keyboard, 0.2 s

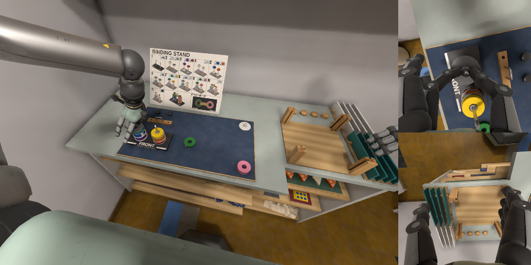R 577 356 232, 0 100 0, -98 0 20, 126, tips 0 -75 145, 23 74 147, 0 74 147, -23 74 147. L -279 486 450, -30 94 16, 47 0 88, 12, tips 0 18 144, 23 -77 145, 0 -12 146, -23 -87 142. Base. Head 12 50. Camera 596, 0 77 64, 100 0 0

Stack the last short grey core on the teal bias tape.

L> x12 thumb 0 8 3 middle 0 -12 5 ring 0 1 1
